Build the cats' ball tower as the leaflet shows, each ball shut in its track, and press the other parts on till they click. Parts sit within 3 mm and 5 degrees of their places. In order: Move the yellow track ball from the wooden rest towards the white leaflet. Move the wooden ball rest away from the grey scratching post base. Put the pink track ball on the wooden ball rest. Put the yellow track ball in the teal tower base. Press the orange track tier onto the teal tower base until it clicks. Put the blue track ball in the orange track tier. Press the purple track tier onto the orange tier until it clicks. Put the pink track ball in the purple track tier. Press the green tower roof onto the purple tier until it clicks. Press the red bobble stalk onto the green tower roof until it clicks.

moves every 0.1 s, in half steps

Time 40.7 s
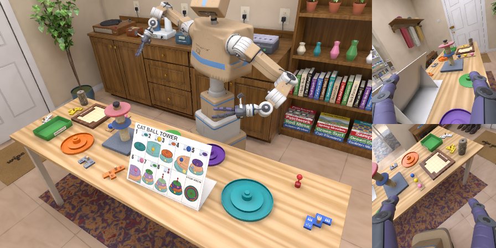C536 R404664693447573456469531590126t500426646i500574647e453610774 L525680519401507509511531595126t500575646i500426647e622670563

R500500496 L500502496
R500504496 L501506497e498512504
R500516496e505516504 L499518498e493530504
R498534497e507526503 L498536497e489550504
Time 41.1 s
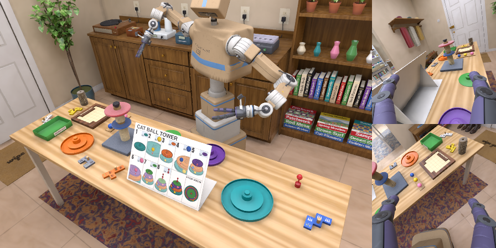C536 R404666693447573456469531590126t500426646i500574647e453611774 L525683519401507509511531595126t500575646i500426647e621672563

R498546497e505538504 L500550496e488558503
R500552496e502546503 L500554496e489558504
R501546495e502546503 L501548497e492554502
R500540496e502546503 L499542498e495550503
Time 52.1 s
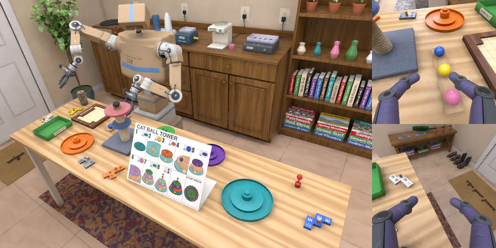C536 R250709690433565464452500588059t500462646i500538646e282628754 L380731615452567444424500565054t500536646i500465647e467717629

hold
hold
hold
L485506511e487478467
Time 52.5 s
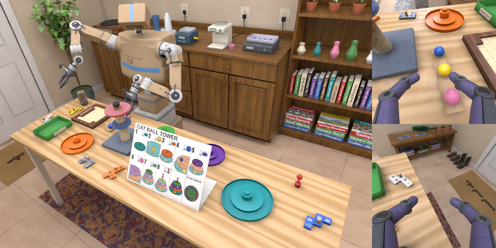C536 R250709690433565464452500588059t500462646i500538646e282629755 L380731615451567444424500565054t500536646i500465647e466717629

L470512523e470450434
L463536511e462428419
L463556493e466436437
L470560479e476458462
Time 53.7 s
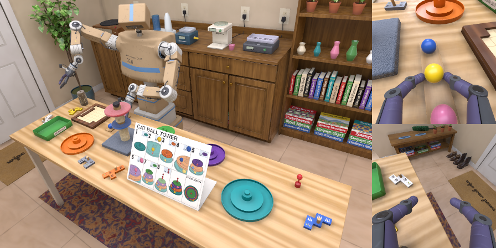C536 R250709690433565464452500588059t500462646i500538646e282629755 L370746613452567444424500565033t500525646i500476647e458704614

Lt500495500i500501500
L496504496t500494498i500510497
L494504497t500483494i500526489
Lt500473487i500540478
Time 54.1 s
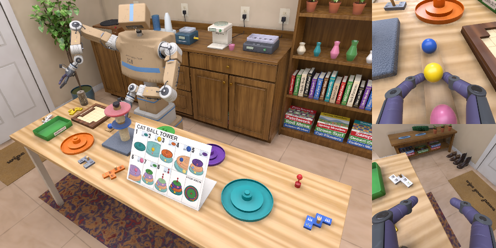C536 R250709690433565464452500588059t500462646i500538646e282629755 L369746613451567444424500565030t500523646i500476647e457704614

Lt500474488i500539480
Lt500478491i500534484
Lt500485494i500525490
L498498496t500487495i500522491
L498480496
L502456496
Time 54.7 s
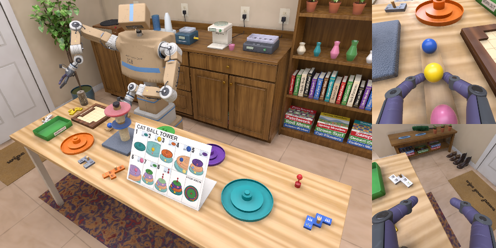C536 R250709690433565464452500588059t500462646i500538646e282629755 L369743613452567444424500565030t500524646i500477647e457705615

L513434489500498500500e510500499
L532430479500494500500t500484494i500525490e519492490
L559450462500488500500t500481492i500529487
L578474449498482500500t500477491i500533485
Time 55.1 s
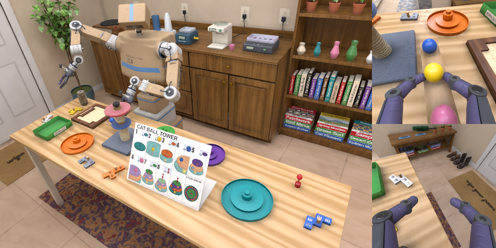C536 R250709690433565464452500588059t500462646i500538646e282629755 L378731608455567441421500561030t500524646i500477647e463706615

L589488440498478500500t500475489i500537481
L593494439498478500500t500472487i500541478
L597498439498478500500t500470486i500543476
L595498439498478500500
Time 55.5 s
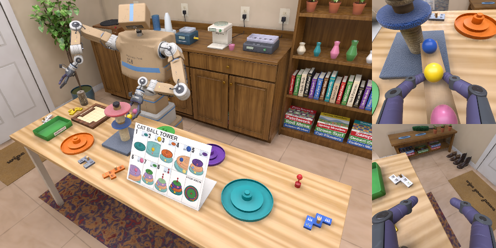C536 R250709690433565464452500588059t500462646i500538646e282629755 L398730596464566434412500548030t500524646i500477647e479700612

L595498439500478500500
L593498441500480500500
L593496437498480500500
L594496433498478500500
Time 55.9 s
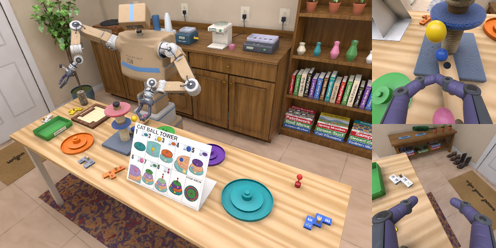C536 R250709690433565464452500588059t500462646i500538646e282629755 L418729585474566429406500535000t500508640i500498639e497695614

L594498435498478500500t500483492i500523487
L592498435498478500500t500510506i500488508
L571498447498484498500t500506506i500491508
L531498469t500503504i500494506
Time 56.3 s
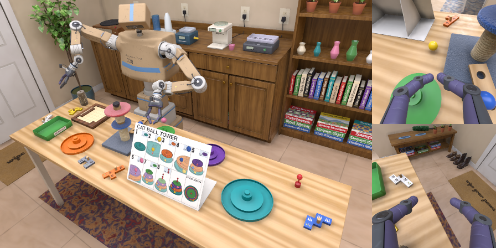C536 R250709690433565464452500588059t500462646i500538646e282629755 L435728576482565426403500524007t500514646i500490646e507694620

L506500481t500498501i500500502
Lt500495500i500504500
Lt500495500i500505500
Lt500495500i500504500
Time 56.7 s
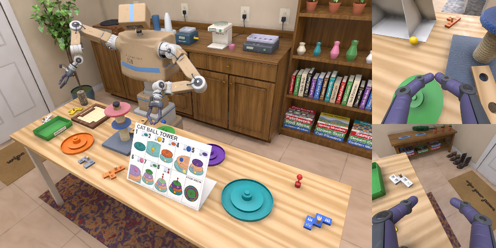C536 R250709690433565464452500588059t500462646i500538646e282629754 L435728575483565426403501523000t500509646i500493647e507694620

Li500502499
Lt500487494i500519490
Lt500483491i500525486
Lt500491495i500515493
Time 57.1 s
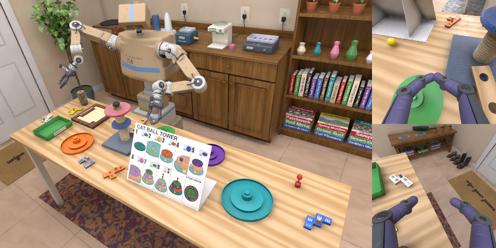C536 R250709690433565464452500588059t500462646i500538646e282629754 L435728575483565426403501523000t500506646i500495646e507694620

Lt500499499i500504499
hold
hold
Li500504498
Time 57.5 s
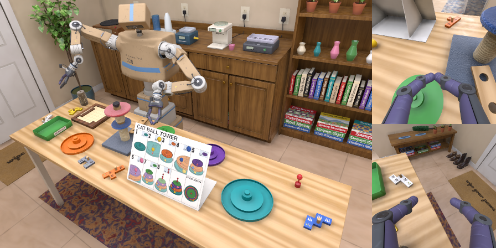C536 R250709690433565464452500588059t500462646i500538646e282629754 L435728575483565426403501523000t500508646i500495647e507694620

hold
hold
hold
Lt500498498i500503498
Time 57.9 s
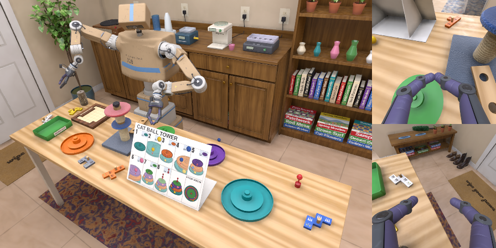C536 R250709690433565464452500588059t500462646i500538646e282629754 L435728575483565426403501523000t500508646i500495646e507694620

hold
Lt500498499
hold
hold
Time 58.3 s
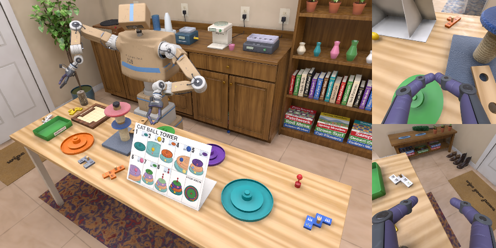C536 R250709690433565464452500588059t500462646i500538646e282629754 L435728575483565426403501523000t500508645i500495646e507694620

hold
hold
hold
hold
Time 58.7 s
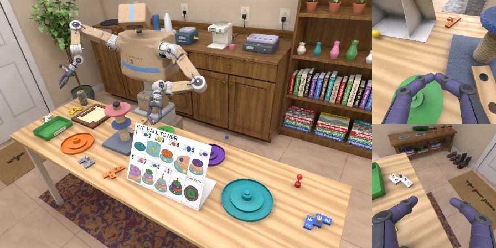C536 R250709690433565464452500588059t500462646i500538646e282629754 L435728575483565426403501523000t500508646i500495646e507694620

hold
hold
hold
hold
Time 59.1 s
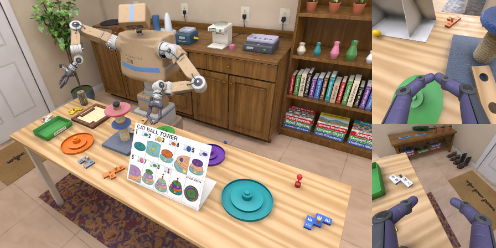C536 R250709690433565464452500588059t500462646i500538646e282629754 L435728575483565426403501523000t500508646i500495646e507694620

hold
hold
hold
hold
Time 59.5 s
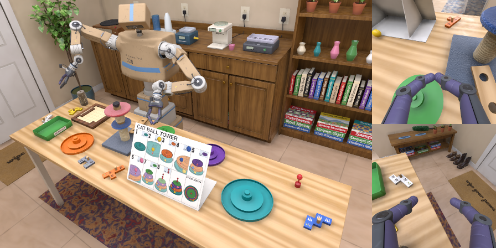C536 R250709690433565464452500588059t500462646i500538646e282629754 L435728575483565426403501523000t500508646i500495646e507694620

hold
hold
hold
hold
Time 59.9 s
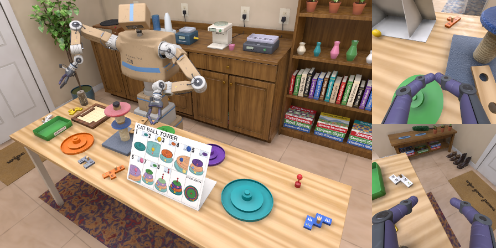C536 R250709690433565464452500588059t500462646i500538646e282629754 L435728575483565426403501523000t500508646i500495646e507694620

hold
hold
hold
hold
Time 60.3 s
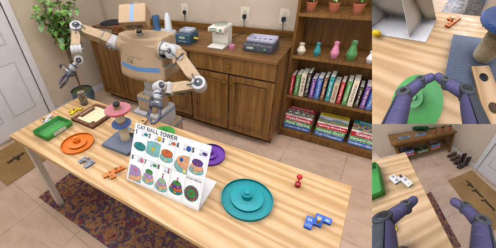C536 R250709690433565464452500588059t500462646i500538646e282629754 L435728575483565426403501523000t500508646i500495646e507694620

hold
hold
hold
hold
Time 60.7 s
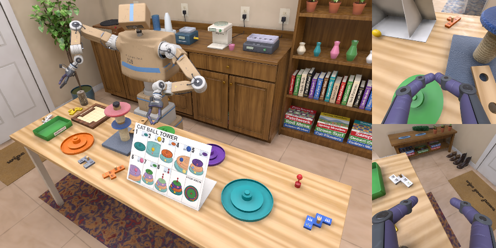C536 R250709690433565464452500588059t500462646i500538646e282629754 L435728575483565426403501523000t500508646i500495646e507694620

hold
hold
hold
hold
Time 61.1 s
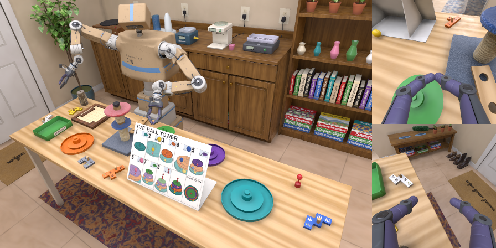C536 R250709690433565464452500588059t500462646i500538646e282629754 L435728575483565426403501523000t500508645i500495646e507694620

hold
hold
hold
hold
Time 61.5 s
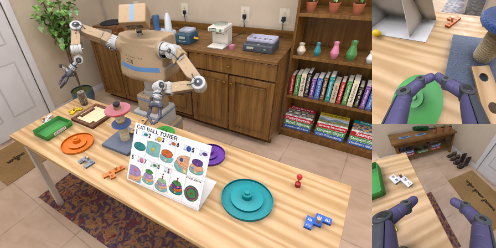C536 R250709690433565464452500588059t500462646i500538646e282629754 L435728575483565426403501523000t500508646i500495646e507694620

hold
hold
hold
hold
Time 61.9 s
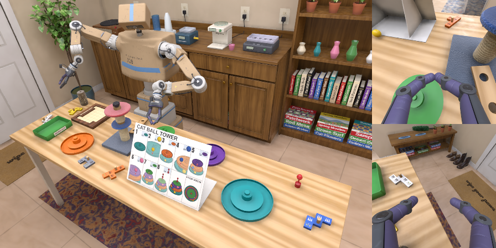C536 R250709690433565464452500588059t500462646i500538646e282629754 L435728575483565426403501523000t500508646i500495646e507694620

hold
hold
hold
hold
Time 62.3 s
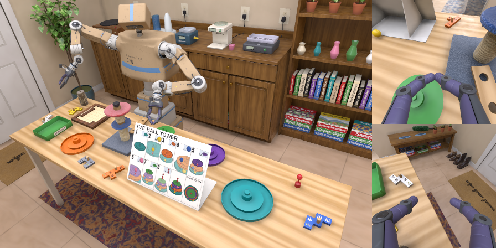C536 R250709690433565464452500588059t500462646i500538646e282629754 L435728575483565426403501523000t500508646i500495646e507694620

hold
hold
hold
hold
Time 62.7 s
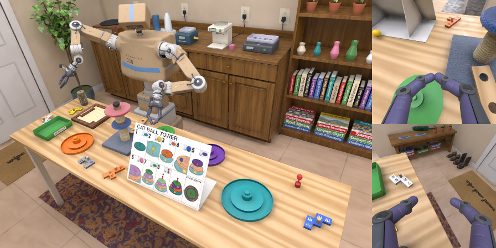C536 R250709690433565464452500588059t500462646i500538646e282629754 L435728575483565426403501523000t500508646i500495646e507694620

hold
hold
hold
hold
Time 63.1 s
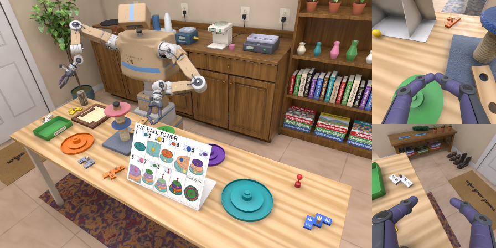C536 R250709690433565464452500588059t500462646i500538646e282629754 L435728575483565426403501523000t500508646i500495646e507694620

hold
hold
hold
hold
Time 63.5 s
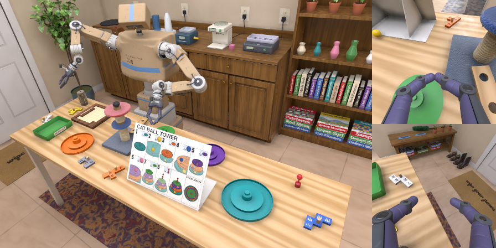C536 R250709690433565464452500588059t500462646i500538646e282629754 L435728575483565426403501523000t500508645i500495646e507694620

hold
hold
hold
hold
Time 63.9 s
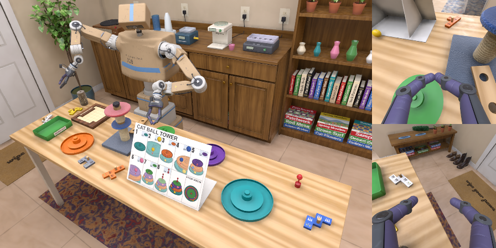C536 R250709690433565464452500588059t500462646i500538646e282629754 L435728575483565426403501523000t500508646i500495646e507694620

hold
hold
hold
hold
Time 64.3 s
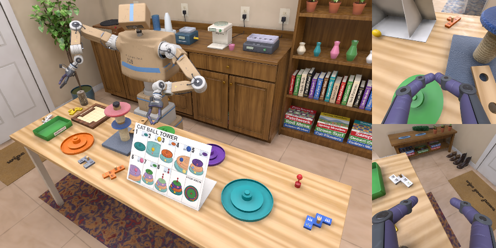C536 R250709690433565464452500588059t500462646i500538646e282629754 L435728575483565426403501523000t500508646i500495646e507694620

L487504507504502500500t500499499i500501499
L474506524506502499500t500512501i500488502
L461508538506502499500t500529501i500470502
L458508546508502499500t500534501i500463501
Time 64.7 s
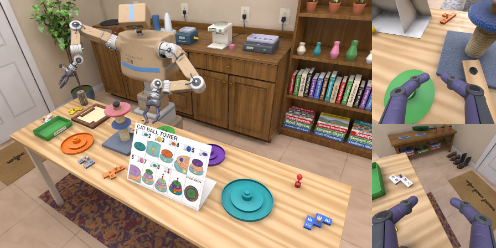C536 R250709690433565464452500588059t500462646i500538646e282629754 L429729581483567428403501524033t500527647i500477648e505692617

L454508550508502499500t500524499
R500504496 L453508553510504499500t500511499
L453508553510504497500i500495499
L453508553510502497500
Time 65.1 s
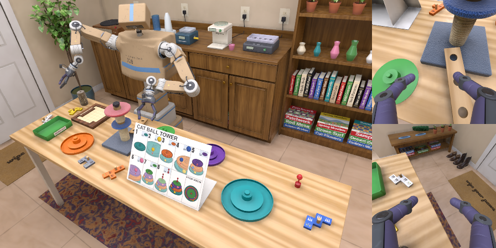C536 R250709690433565464452500588059t500462646i500538646e282628754 L420730593482571432403501526071t500544646i500457647e495697614

L452508551508502499500t500499500
L454508548508502499500e441520493
L460508542508502497500
L467506535508502497500
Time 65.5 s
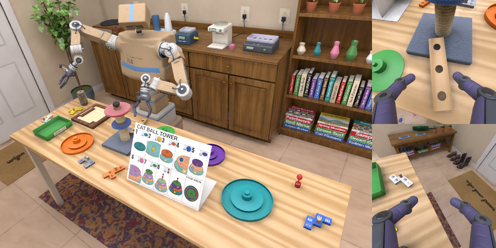C536 R250709690433565464452500588059t500462646i500538646e282628754 L411731603482575436404501527070t500543646i500457647e482702614

L480506520
hold
hold
hold
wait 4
